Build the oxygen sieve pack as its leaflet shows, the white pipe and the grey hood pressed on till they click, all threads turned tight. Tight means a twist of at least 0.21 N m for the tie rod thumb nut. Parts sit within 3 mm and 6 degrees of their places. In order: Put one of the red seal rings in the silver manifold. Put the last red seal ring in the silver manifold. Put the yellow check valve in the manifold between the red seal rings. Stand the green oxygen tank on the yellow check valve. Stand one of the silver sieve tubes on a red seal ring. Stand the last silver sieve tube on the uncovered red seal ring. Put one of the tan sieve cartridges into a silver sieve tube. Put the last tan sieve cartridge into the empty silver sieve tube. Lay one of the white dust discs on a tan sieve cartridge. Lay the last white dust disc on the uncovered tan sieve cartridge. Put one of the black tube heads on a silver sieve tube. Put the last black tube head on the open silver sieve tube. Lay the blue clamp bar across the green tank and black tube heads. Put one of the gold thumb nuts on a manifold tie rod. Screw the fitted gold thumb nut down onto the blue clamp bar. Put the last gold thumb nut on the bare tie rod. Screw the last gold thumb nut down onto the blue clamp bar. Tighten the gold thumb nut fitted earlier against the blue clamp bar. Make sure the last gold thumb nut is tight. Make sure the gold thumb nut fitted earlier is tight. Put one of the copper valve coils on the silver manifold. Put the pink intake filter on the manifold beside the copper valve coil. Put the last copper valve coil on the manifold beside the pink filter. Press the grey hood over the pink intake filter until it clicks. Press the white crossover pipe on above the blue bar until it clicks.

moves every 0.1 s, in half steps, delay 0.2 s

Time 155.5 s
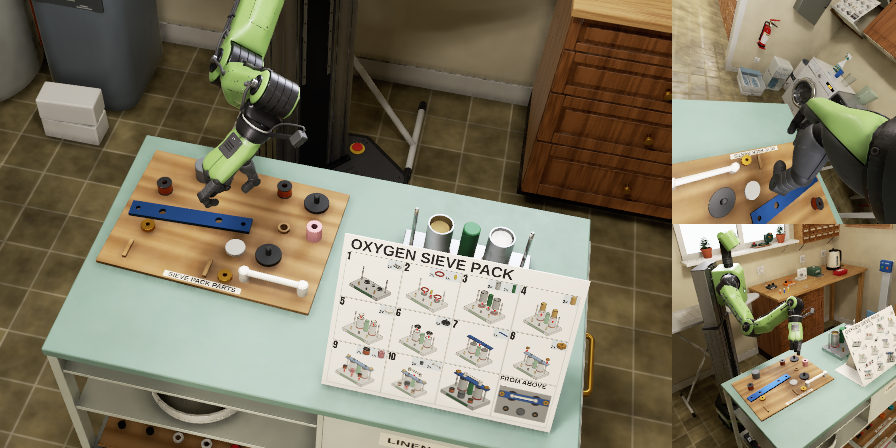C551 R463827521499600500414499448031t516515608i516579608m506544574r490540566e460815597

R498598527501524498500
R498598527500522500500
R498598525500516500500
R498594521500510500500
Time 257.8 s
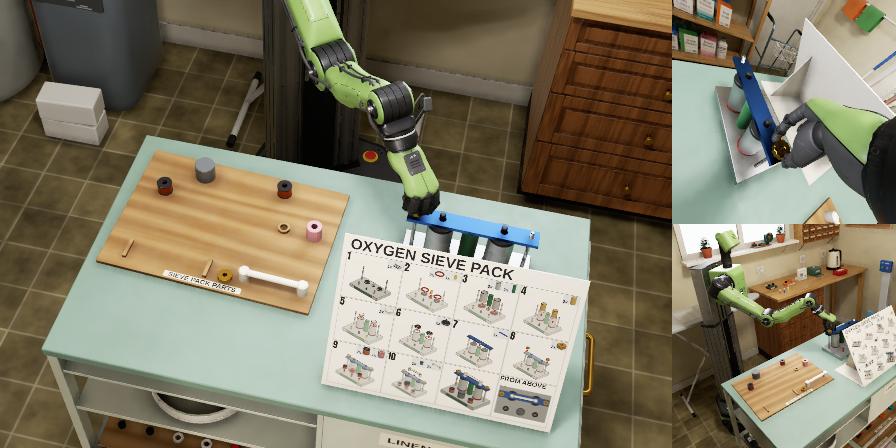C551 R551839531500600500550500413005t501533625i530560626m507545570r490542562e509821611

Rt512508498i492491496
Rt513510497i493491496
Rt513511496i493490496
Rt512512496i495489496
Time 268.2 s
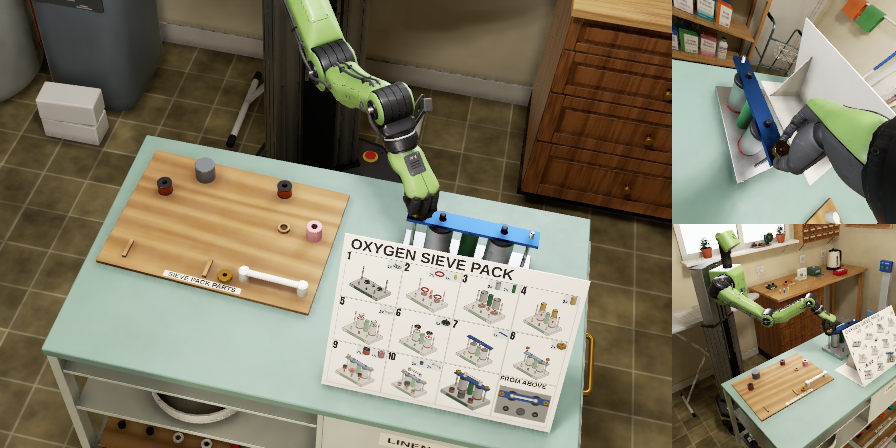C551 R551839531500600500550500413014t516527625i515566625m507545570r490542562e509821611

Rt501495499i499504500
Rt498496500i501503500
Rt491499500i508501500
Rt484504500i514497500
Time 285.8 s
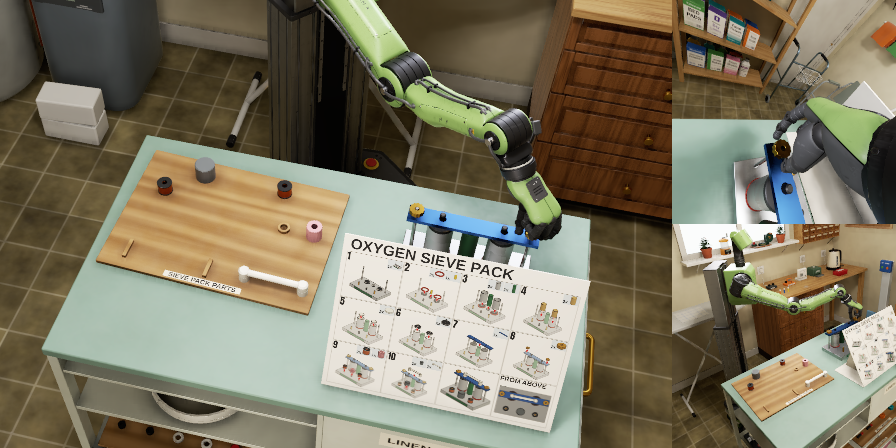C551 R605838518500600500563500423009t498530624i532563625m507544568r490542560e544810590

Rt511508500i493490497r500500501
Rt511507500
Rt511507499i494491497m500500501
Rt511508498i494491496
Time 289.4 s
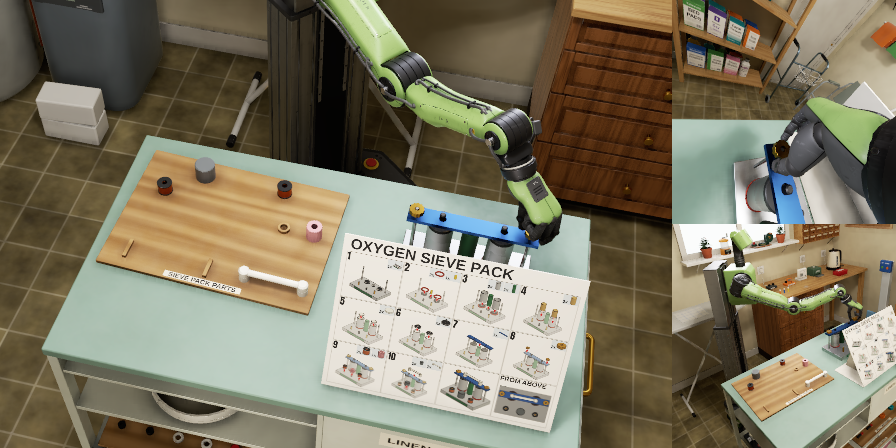C551 R605838518500600500563500423019t509523625i521570625m507544570r490542562e545810590

Rt496509499i505492499
Rt505511499i497490498
Rt510513499i493487497
Rt511508500i493490498
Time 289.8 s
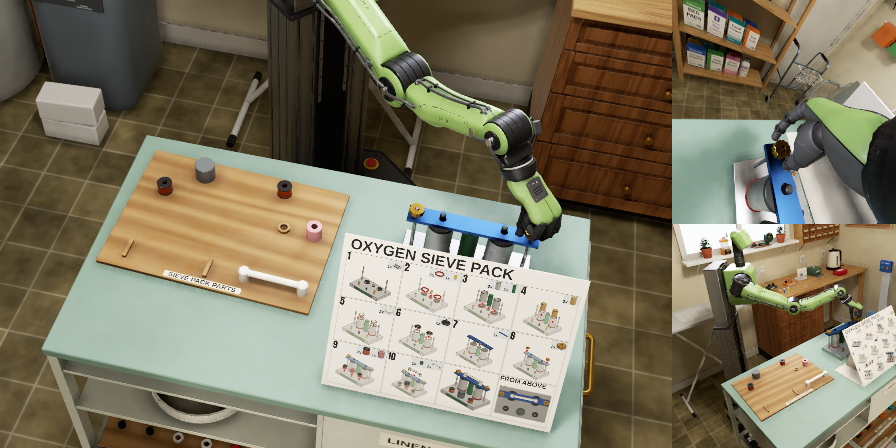C551 R605838518500600500563500423004t499533624i531560625m507544570r490542562e544810590

Ri494491497
Rt511508499i494491496
Rt512508498i494491496
Rt513509497i493491496
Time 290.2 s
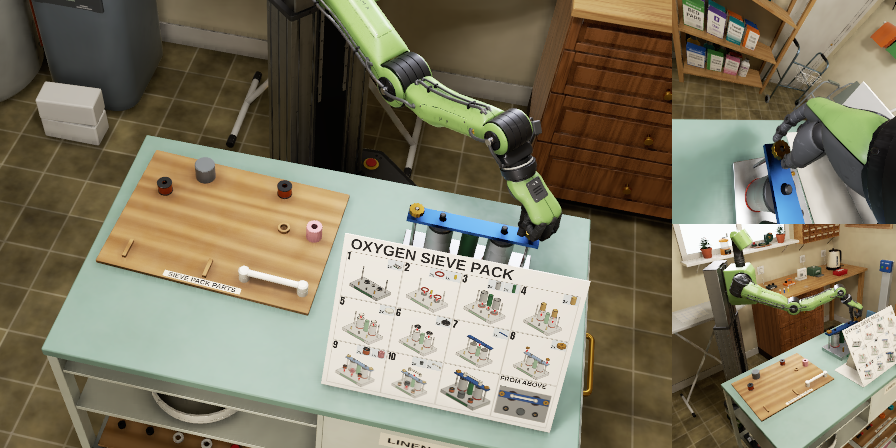C551 R605838518500600500563500423006t502532625i528561626m507544570r490542562e545810590

Rt513509497i493491496
Rt513511497i493490496
Rt512512496i495489496
R500500500i496488496
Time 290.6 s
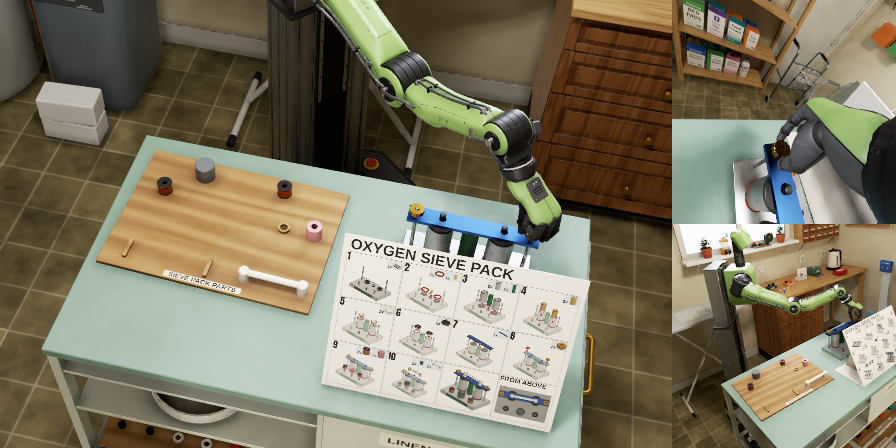C551 R605838518500600500563500423012t509528625i520565625m507544570r490542562e544810590

Rt504500500i497501500
Rt501498500i498504500
Rt500496500i500505500
Rt497497500i503503500
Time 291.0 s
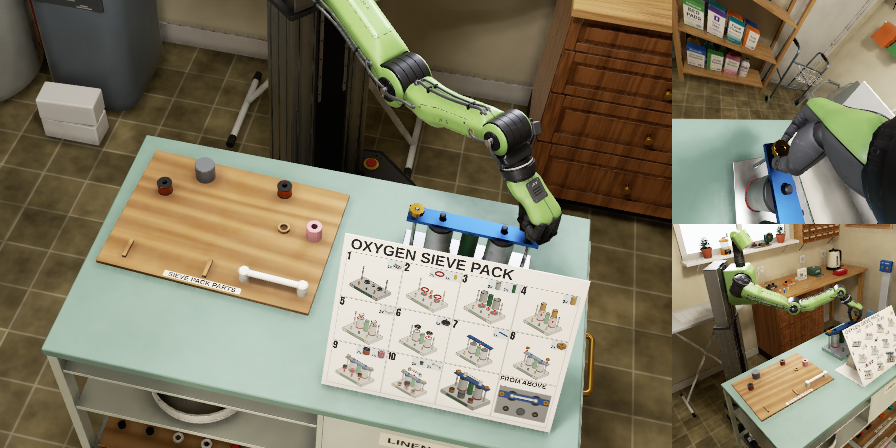C551 R605839518500600500563500423016t515525625i515568625m507544570r490542562e544810590

Rt491500500i509500500
Rt486505500i514496500
Rt485508500i514493500
Rt492509500i508492500
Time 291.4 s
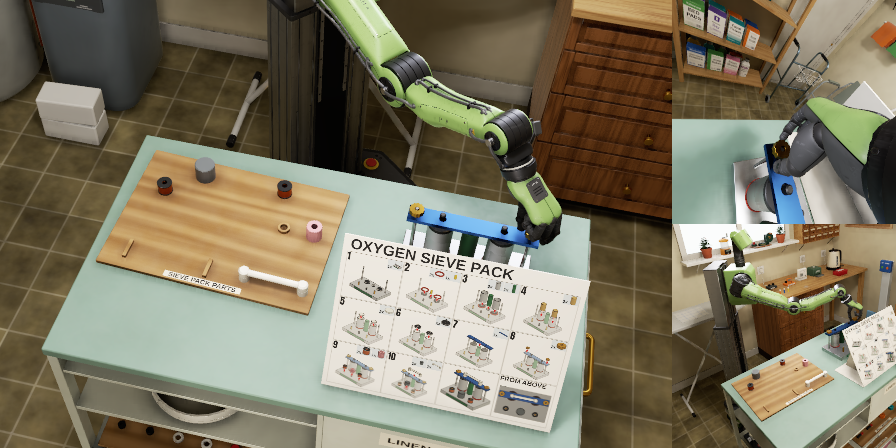C551 R605839518500600500563500423018t506524625i524569625m507544570r490542562e545810590

Rt501510500i499490499
Rt509513499i494488497
Rt510512498i493488496
Rt511508499i494491497
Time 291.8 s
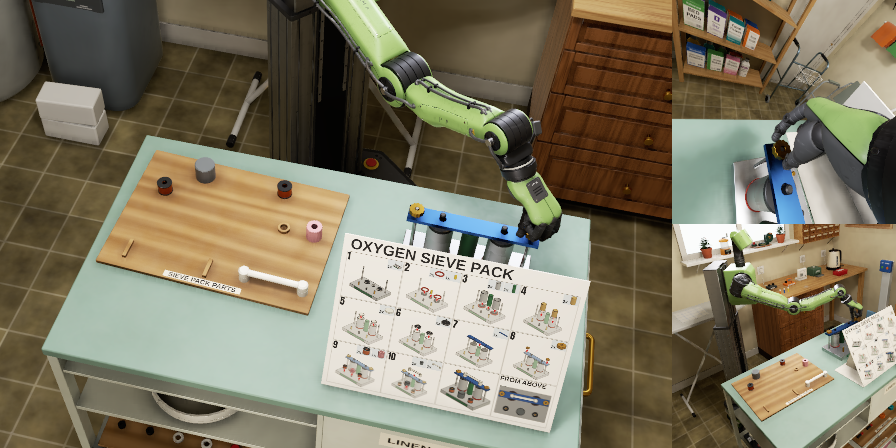C551 R605838518500600500563500423004t499533625i530560625m507544570r490542562e544810590

Rt511507499i494491497
Rt512507499i494491497
Rt513508498i494491496
Rt513509497i493491496
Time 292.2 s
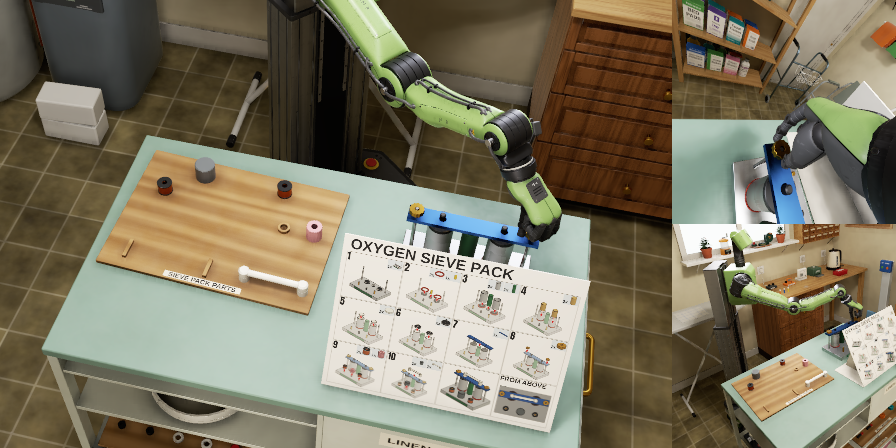C551 R605839518500600500563500423007t502532625i527561626m507544570r490542562e544810590

Rt513510497i493490496
Rt513512497i494489496
Ri496489496
Rt510514496
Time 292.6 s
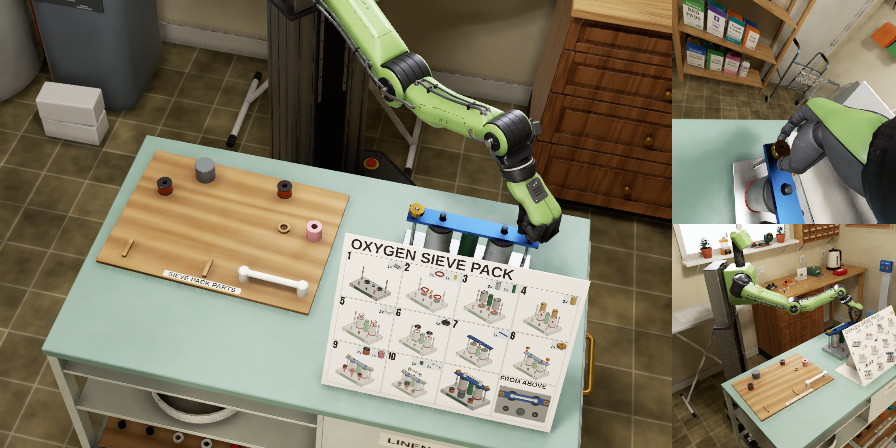C551 R605839518500600500563500423012t509527625i519565625m507544570r490542562e544810590

Rt504499499i498502500
Rt502496499i499505500
Rt500496500i501505500
Rt494499500i506502500
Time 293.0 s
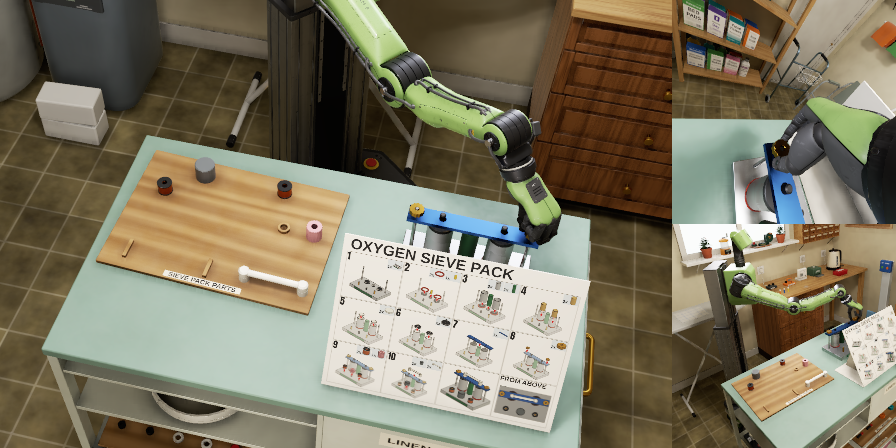C551 R605839518500600500563500423017t515525624i515568625m507544570r490542562e544810590

Rt487503500i512497500
Rt484507500i514493500
Rt489508500i510492500
Rt498509500i503492499
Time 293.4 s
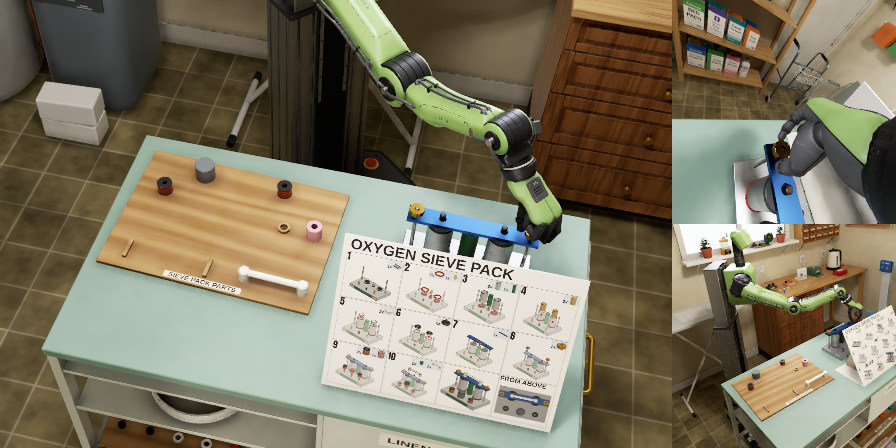C551 R605839518500600500563500423015t502526625i528567625m507544570r490542562e545810590

Rt506512500i496489498
Rt510513499i493488497
Rt511508499i494491497
Rt511508499i494491497
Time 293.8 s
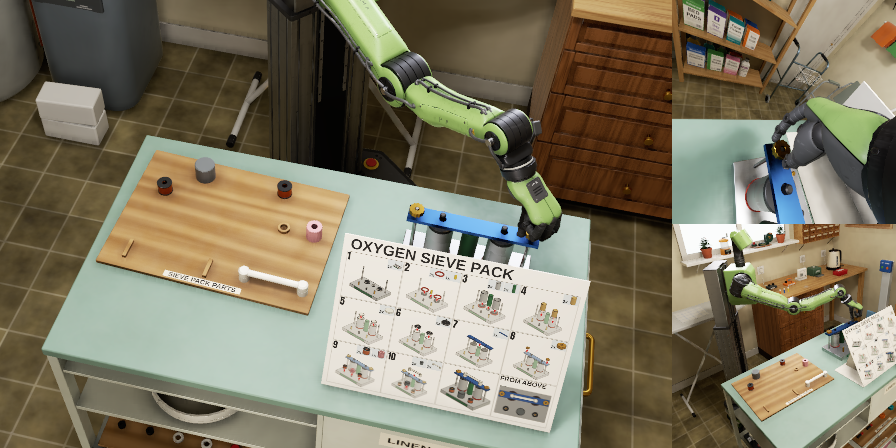C551 R605838518500600500563500423004t500533625i530560625m507544570r490542562e544810590

Rt511508499i494491497
Rt512509498i494492496
Rt512509497i493492496
Rt513510497i493491496
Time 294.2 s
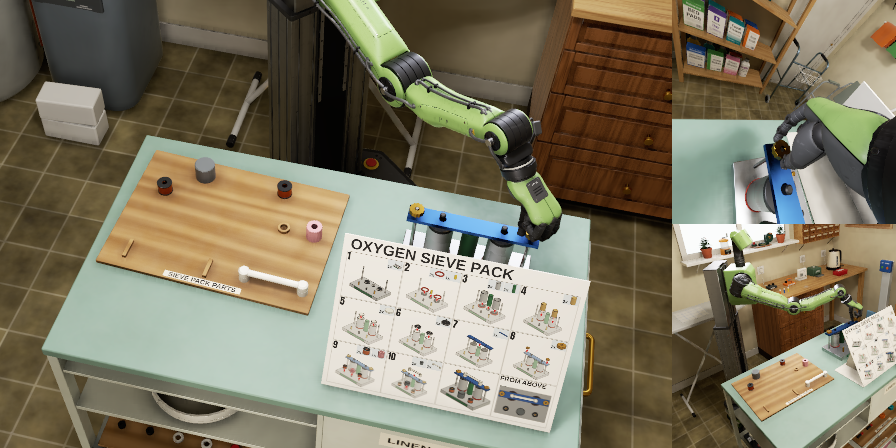C551 R605838518500600500563500423008t503530625i527562626m507544570r490542562e545810590

Rt513511496i494490496
Rt512513496i495489496
Ri497488497
Rt504500500i497501500
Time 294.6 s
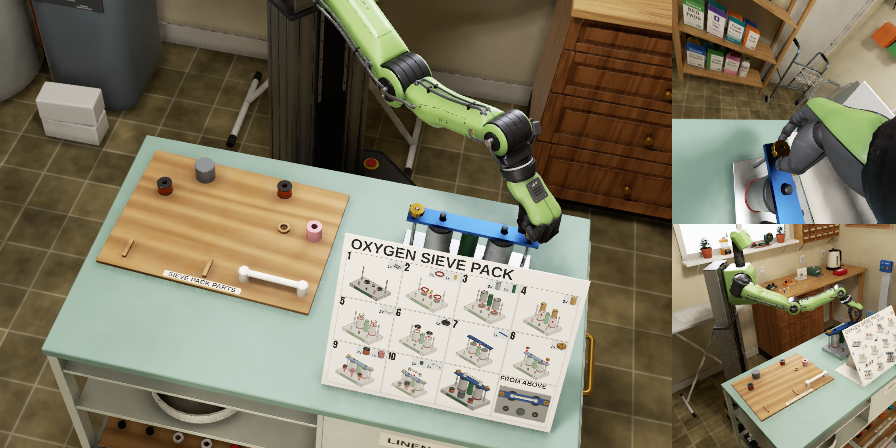C551 R605839518500600500563500423013t511527625i518565625m507544570r490542562e544810590

Rt502497500i498504500
Rt501496500i499505500
R500500500t497498500i504503500
Rt490501500i511499500
